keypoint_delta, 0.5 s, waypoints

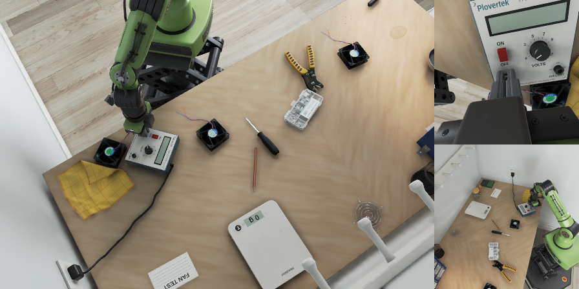R -270 1084 522, -3 100 1, -28 0 -96, 5. Camera 1148, -3 92 40, 100 3 0

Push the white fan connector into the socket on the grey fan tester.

R502499499502501505499501496
